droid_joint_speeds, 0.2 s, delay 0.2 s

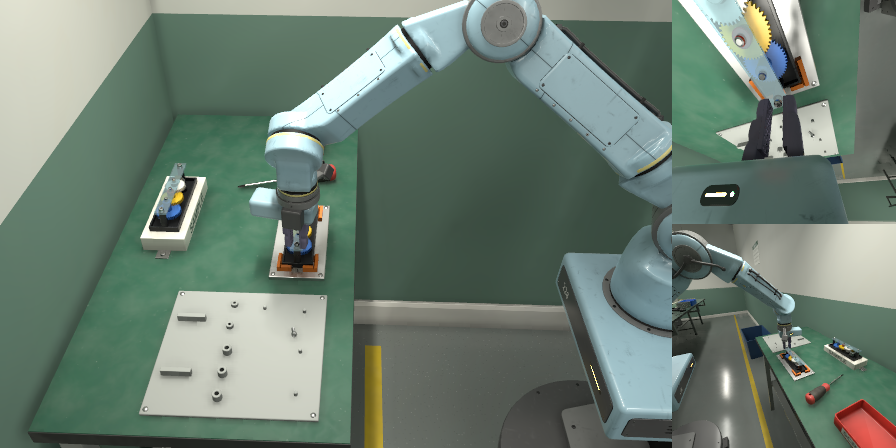R joints 21 49 25 85 -40 60 -83, 647 -60 61, 0 0 -100, -98 19 0, 14. Torso joints 438. Base. Camera 555 698 741, 3 -76 -65, -100 -4 0

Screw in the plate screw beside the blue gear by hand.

[0.28, 0.14, 0.49, -0.02, -0.52, 0.20, -1.78, 0.81, 0.001, 0.000, 0.000, 0.00]
